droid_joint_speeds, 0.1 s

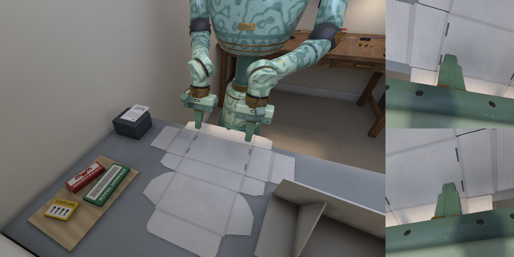R joints 10 -7 -21 75 21 -92 49, 403 -89 100, 18 1 -98, 1 -100 -1, 0. L joints 17 6 -38 76 36 -92 63, 409 98 102, 18 0 -98, 1 -100 1, 0. Torso joints 609. Base. Camera 932 133 559, -70 -32 -64, -39 92 -4

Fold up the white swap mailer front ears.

[0.00, 0.00, 0.00, 0.03, 0.01, -0.03, 0.01, 0.99, 0.01, 0.00, -0.01, -0.02, -0.01, 0.03, -0.01, 1.00, -0.098, 0.000, 0.000, 0.00]
